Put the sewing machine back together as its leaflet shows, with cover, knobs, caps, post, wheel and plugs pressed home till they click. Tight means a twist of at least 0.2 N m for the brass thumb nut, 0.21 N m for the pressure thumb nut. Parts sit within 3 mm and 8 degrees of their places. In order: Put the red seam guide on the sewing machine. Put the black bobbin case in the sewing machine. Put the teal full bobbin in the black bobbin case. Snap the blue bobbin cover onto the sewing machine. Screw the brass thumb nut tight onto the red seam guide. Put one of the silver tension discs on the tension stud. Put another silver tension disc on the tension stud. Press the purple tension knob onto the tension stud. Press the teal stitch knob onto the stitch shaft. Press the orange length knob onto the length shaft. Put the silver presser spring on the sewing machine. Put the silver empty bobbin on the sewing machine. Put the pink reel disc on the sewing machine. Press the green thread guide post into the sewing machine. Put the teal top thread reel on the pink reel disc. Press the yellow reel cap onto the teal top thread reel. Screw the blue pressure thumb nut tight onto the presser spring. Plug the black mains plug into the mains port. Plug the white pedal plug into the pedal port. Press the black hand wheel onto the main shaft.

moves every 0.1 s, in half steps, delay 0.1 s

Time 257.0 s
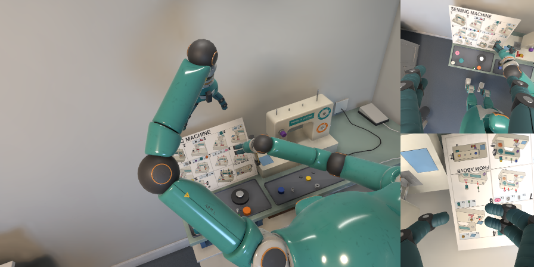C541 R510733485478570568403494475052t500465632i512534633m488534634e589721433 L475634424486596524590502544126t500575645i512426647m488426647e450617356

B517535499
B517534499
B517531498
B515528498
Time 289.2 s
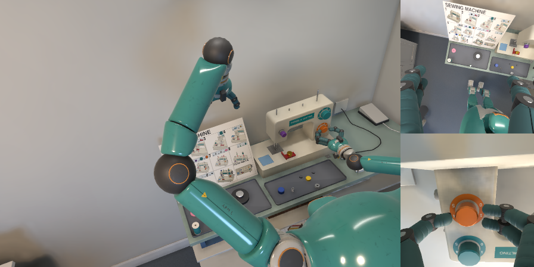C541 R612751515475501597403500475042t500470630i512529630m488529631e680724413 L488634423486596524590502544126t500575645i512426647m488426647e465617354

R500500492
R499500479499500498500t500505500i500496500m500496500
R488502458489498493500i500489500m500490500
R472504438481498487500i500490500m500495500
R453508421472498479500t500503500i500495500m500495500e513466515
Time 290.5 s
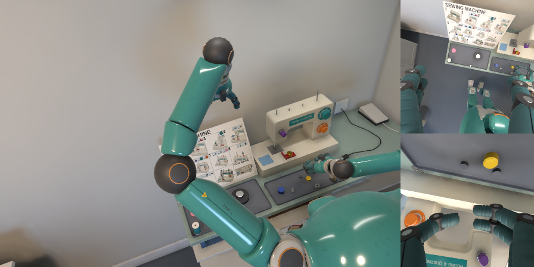C541 R583758471480563575412522458018t500481628i512516629m488515629e670717426 L488634423486596524590502544126t500575645i512426647m488426647e465617354

R428514406457484475500
R428516406456484477500t500498502
R428516406456484479500i500501501
R430516409457484481500
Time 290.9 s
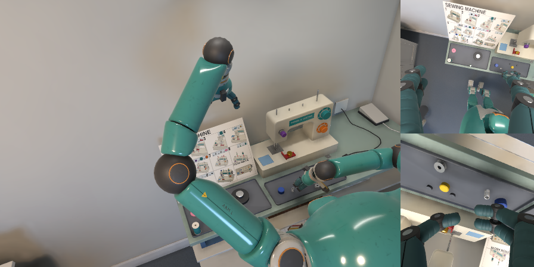C541 R568762449486586549422521441020t500481629i512518630m488518630e649721433 L488634423486596524590502544126t500575645i512426647m488426647e465617354

R431516409459482482500e404496514
R433518410457480483500e408482515
R434516414458482486500e413474512
R449514432467486490500e431484504
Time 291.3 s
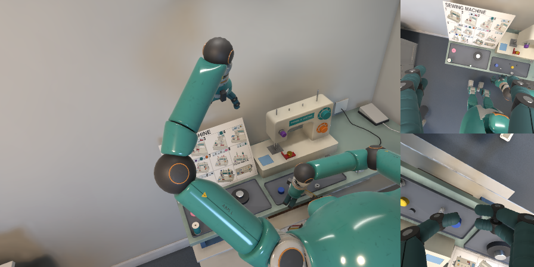C541 R553766429495598519434511426021t500481630i512518631m488518630e628720436 L488634423486596524590502544126t500575645i512426647m488426647e465617354

R466508455477490492500e455496497
R483506477
hold
hold
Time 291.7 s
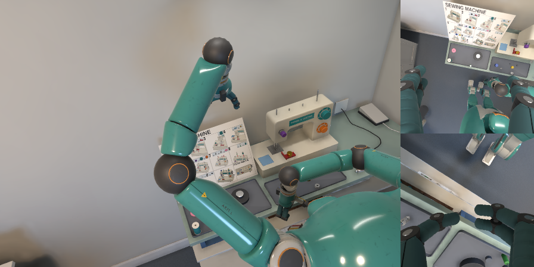C541 R545768418500600501440501420021t500481630i512518631m488518630e616719436 L488634423486596524590502544126t500575645i512426647m488426647e465617354

hold
R500500500
hold
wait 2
B502498499
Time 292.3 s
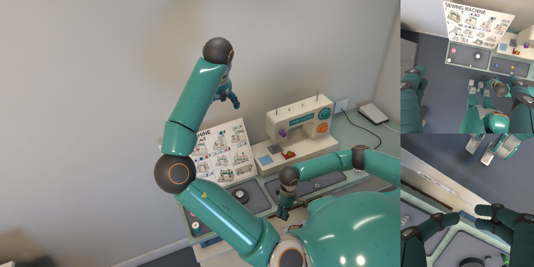C541 R545768418500600501440501420021t500481630i512518631m488518630e617719436 L488634423486596524590502544126t500575645i512426647m488426647e465617354

B508492499
R500500502498500500500 B517485500
B525477500
B531472500
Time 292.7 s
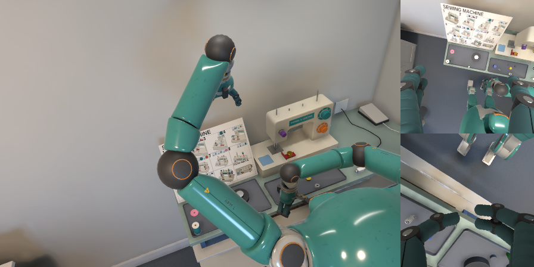C541 R548768423500600500440501420021t500481630i512518631m488518630e619719440 L491633428486596525590502543126t500575645i512426647m488426647e467617358

B535469500
B536468500
B533470499
B528475499
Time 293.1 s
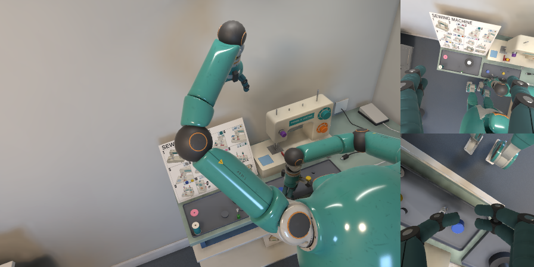C541 R556768442500600500440500420021t500481630i512518631m488518630e627719458 L499634447486596524590502543126t500575645i512426647m488426647e475617376

B521481500
B513489500
hold
hold
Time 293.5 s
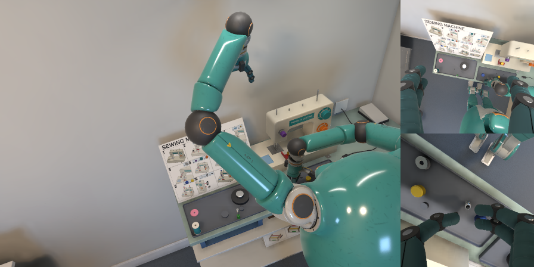C541 R561769453500600500439500420021t500481630i512518631m488518630e632719470 L504634458486596524590502543126t500575645i512426647m488426647e481617388

hold
hold
hold
hold
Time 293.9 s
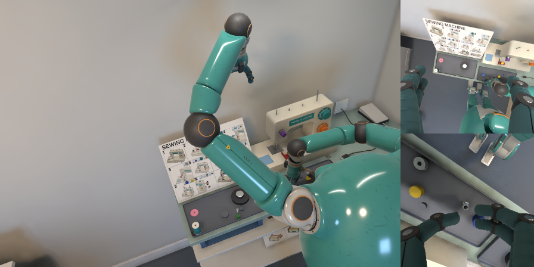C541 R560768451500600500439500420021t500481630i512518631m488518630e632719469 L504634456486596524590502543126t500575645i512426647m488426647e481617388

hold
hold
hold
hold
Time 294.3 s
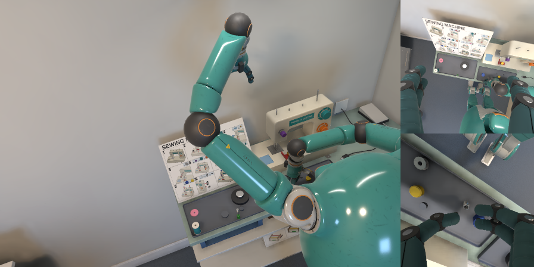C541 R561768451500600500439500420021t500481630i512518631m488518630e632719470 L504634457486596524590502543126t500575645i512426647m488426647e481617388

R500510502
R499520504
R501532506
R501538506
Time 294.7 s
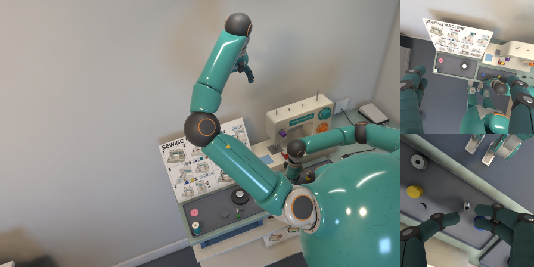C541 R560772452500600500439500420021t500481630i512518631m488518630e633720469 L504634457486596524590502543126t500575645i512426647m488426647e481617388

R499538504
R500532502
R500524500
R500516500t500505500i500496500m500496500
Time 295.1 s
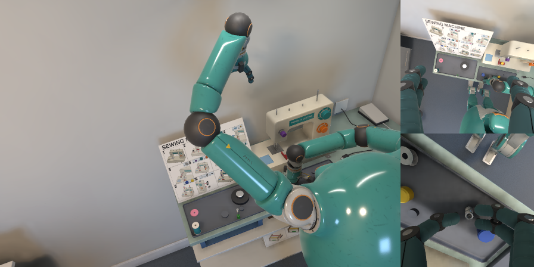C541 R561779453501600500439500420021t500481630i512518631m488518630e633722468 L504634457486596524590502543126t500575645i512426647m488426647e481617388

Rt500506500i500495500m500495500
R500502500i500495500
Rt500503500i500495500m500495500
Rt500503500i500495500m500495500
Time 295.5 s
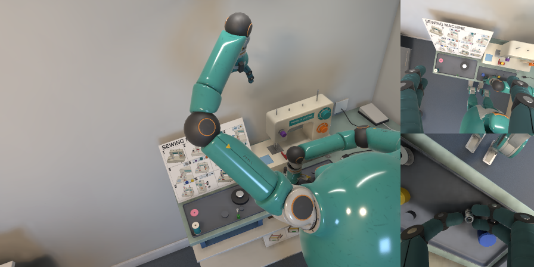C541 R560780453500600500439500420009t500486630i512513631m488513630e633723467 L504634457486596524590502543126t500575645i512426647m488426647e481617388

Rt500503500i500495500m500495500
Rt500504500i500495500m500495500
Rt500499500i500497500m500495500
Rt500500499i500499499m500498500
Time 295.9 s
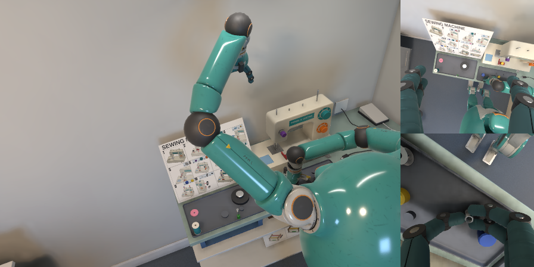C541 R560780453500600500439500420003t500489630i512509631m488508631e633723467 L504634457486596524590502543126t500575645i512426647m488426647e481617388

Rt500502498i500498498m500499499
hold
Rt500504498i500498499m500499499
hold
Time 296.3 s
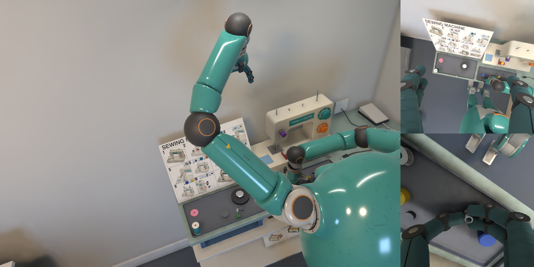C541 R560780453500600500439500420002t500489629i512508630m488508631e633723467 L504634457486596524590502543126t500575645i512426647m488426647e481617388

hold
R500492500
R499478504500502500500
R498450516500510500500
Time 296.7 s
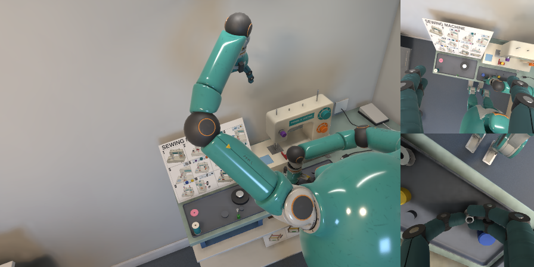C541 R560778453500600500439500421001t500489629i512508630m488508631e633722468 L504634457486596524590502543126t500575645i512426647m488426647e481617388

R497422528500518500500
R497400540500524500500e495444530
R495388548500528500500e495414540
R494382552500530500500e495394540
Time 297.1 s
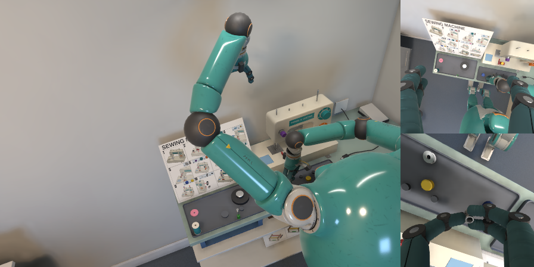C541 R560761460500600500428500430001t500489629i512508630m488508631e633715471 L504634457486596524590502543126t500575645i512426647m488426647e481617388

R496382552500532500500e496388534
R495382554498532500500e496392526
R495380554499532498500e496390518
R495380554500532498500e496388509
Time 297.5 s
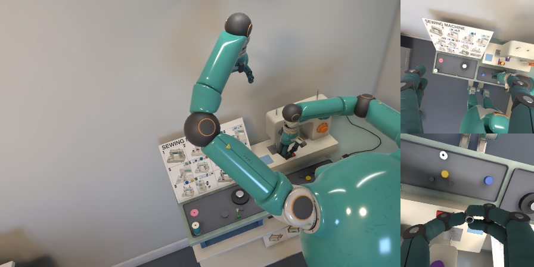C541 R559735471500600500414500449001t500489629i512508630m488508631e632692479 L504634457486596524590502543126t500575645i512426647m488426647e481617388

R495384554500532500500e496394501
R495390556500532500500e491412494
R493398562500530498500e486416488
R491430580500530498500e479438487
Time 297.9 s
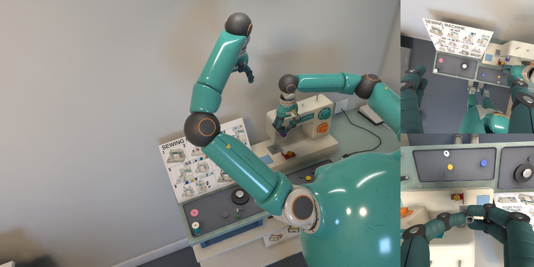C541 R557707485500600499404500474001t500489629i512508630m488508631e630665479 L504634457486596524590502543126t500575645i512426647m488426647e481617388

R490464601502530500500e470468489
R491486607502528500500e460488488
R491498605502526500500e446496485
R492504593502522499500e439498481
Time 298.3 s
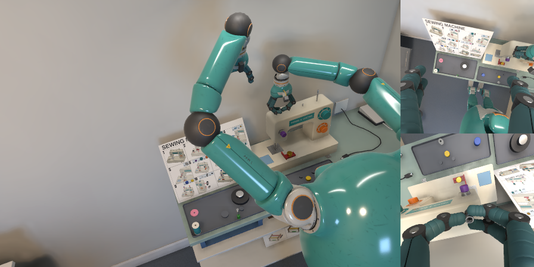C541 R556702504500600499400500493001t500489629i512508630m488508631e624661477 L504634457486596524590502543126t500575645i512426647m488426647e481617388

R493502570502516499500
R496504544502510499500
R498500524502506500500
R500502510
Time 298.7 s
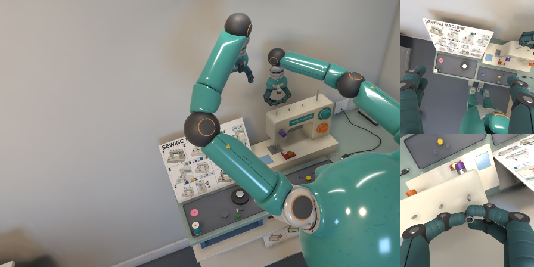C541 R554702518500600499400500504001t500489629i512508630m488508631e611660472 L504634457486596524590502543126t500575645i512426647m488426647e481617388

R500502502502500500500
R500502500
hold
hold
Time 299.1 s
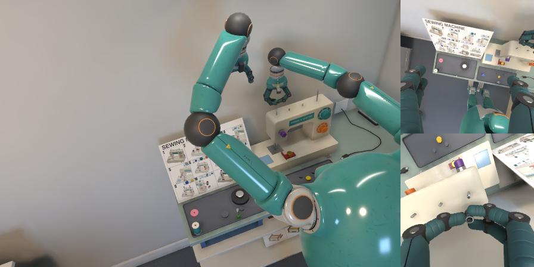C541 R554702518500600500400500504001t500489629i512508630m488508631e611660472 L504634457486596524590502543126t500575645i512426647m488426647e481617388

hold
R499502496502500500500
R498504491504500501500
R500504490504500501500
R500502490504500501500
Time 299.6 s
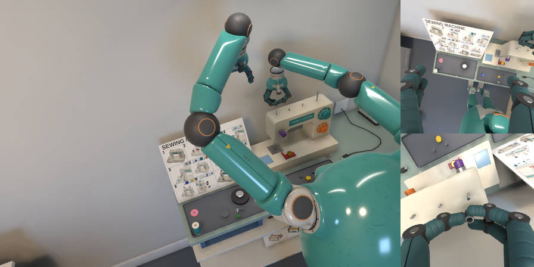C541 R554703517500600502400500504001t500489629i512508630m488508631e614661474 L504634457486596524590502543126t500575645i512426647m488426647e481617388

R498502489503500503500
R498504489503500503500
R500504490504500501500
R500504490504500501500
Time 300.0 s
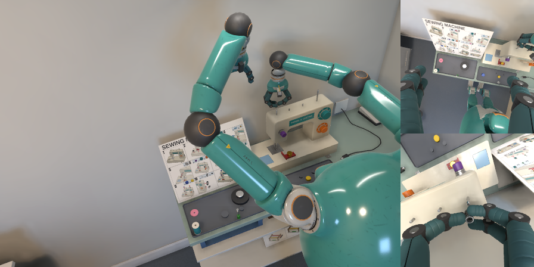C541 R554704515498600505400498504001t500489629i512508630m488508631e618661475 L504634457486596524590502543126t500575645i512426647m488426647e481617388

R498504489504500501500
R500504492504500501500
R499508496
R500510500
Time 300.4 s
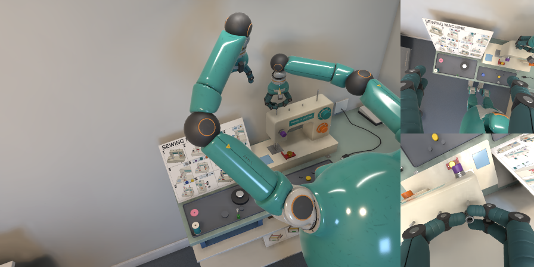C541 R554704513498600508400497504001t500489629i512508630m488508631e621662476 L504634457486596524590502543126t500575645i512426647m488426647e481617388

R500512500
R500510500
R500510500
hold
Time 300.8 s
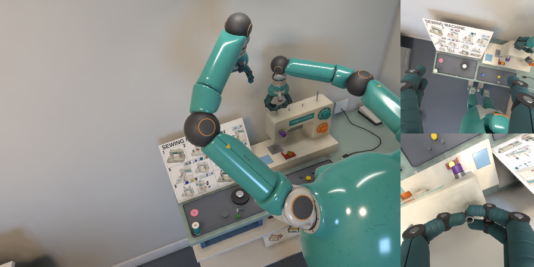C541 R554707513498600508400497504001t500489629i512508630m488508631e621663476 L504634457486596524590502543126t500575645i512426647m488426647e481617388

R500504500
hold
hold
hold
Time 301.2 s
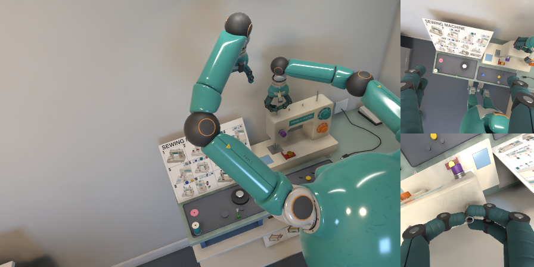C541 R554708513498600508400497504001t500489629i512508630m488508631e621663477 L504634457486596524590502543126t500575645i512426647m488426647e481617388

R500506500
R500514500
R500522500
R500524498
R500518498
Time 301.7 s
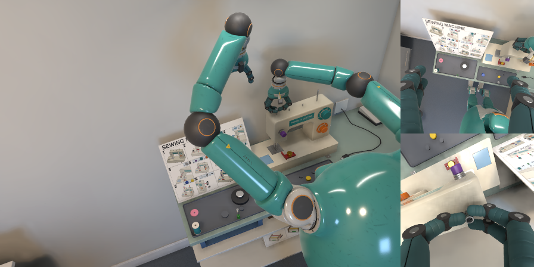C541 R554711513498600508400497504001t500489629i512508630m488508631e622666477 L504634457486596524590502543126t500575645i512426647m488426647e481617388

R500510500500500502500
R498504500t500501499
hold
R500500500
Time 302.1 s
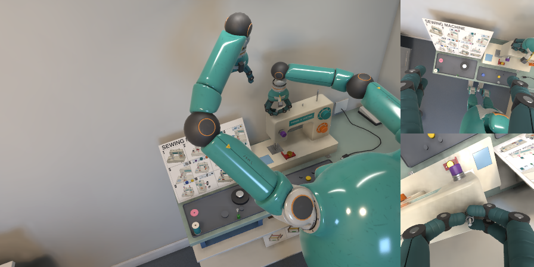C541 R554713513497600508400497504001t500489629i512508630m488508631e622667477 L504634457486596524590502543126t500575645i512426647m488426647e481617388

hold
hold
Rt500501500i500501500m500500499
Rt500498500i500504500m500503500
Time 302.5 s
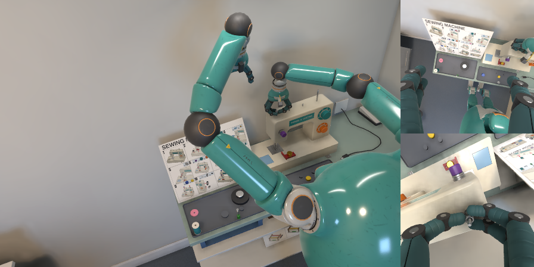C541 R554713513497600508400497504001t500489629i512508630m488508631e622667477 L504634457486596524590502543126t500575645i512426647m488426647e481617388

Rt500496500i500506500m500505500
Rt500496500m500505500
Rm500504500
Rm500502500
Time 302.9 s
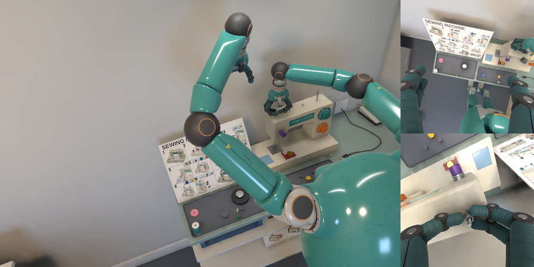C541 R554713513497600508400497504010t500485629i512513630m488513630e622667477 L504634457486596524590502543126t500575645i512426647m488426647e481617388

hold
hold
R500484498
R500466498
R501438496
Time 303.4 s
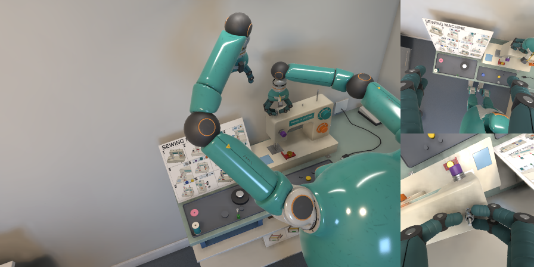C541 R554711513497600508400497504012t500485629i512514630m488514631e622665477 L504634457486596524590502543126t500575645i512426647m488426647e481617388

R504422493t500496500i500504500m500504500e493452488
R507428487t500492500i500509500m500509500
R512456476499498498500m500508500
R522512460
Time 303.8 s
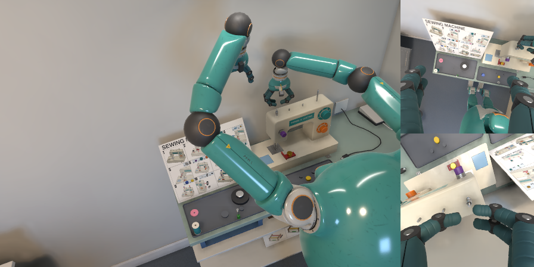C541 R555697511497600508400496504019t500481629i512517630m488518631e622657475 L504633457486596524590502543126t500575645i512426647m488426647e481617388

R531556446498498500500
R540584436496498499500
R543590432496496499500
R541594430496496499500e561544512
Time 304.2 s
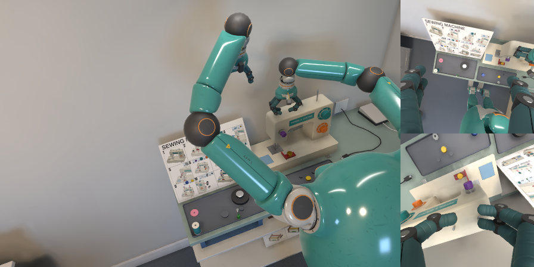C541 R562709498498600506400498502029t500477629i512523630m488523631e637666480 L504634457486596524590502543126t500575645i512426647m488426647e481617388

R540596427496496499500e555542509
R542594428496498499500
R541592432496498499500
R539590433496496499500
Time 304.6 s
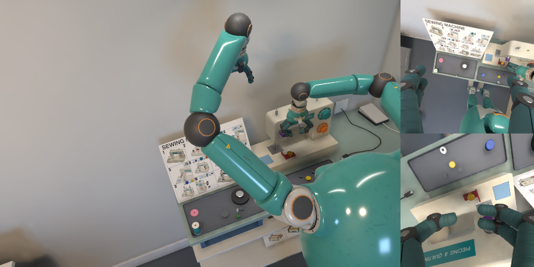C541 R570727485499600505400499500029t500477629i512523630m488523631e645673481 L504634457486596524590502543126t500575645i512426647m488426647e481617388

R539592431496496499500
R541592432496498499500
R541592432496498499500
R541592432496496499500
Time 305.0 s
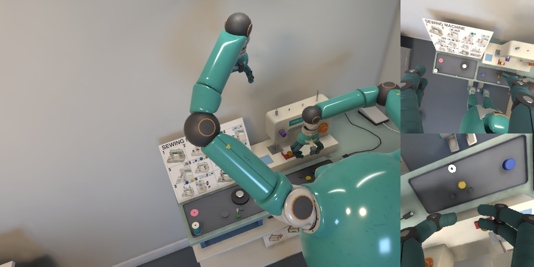C541 R580750468500600502400500498029t500477629i512523630m488523631e654687480 L504634457486596524590502543126t500575645i512426647m488426647e481617388

R539588433496496499500
R529570447e515540489
R519546465
R510520484
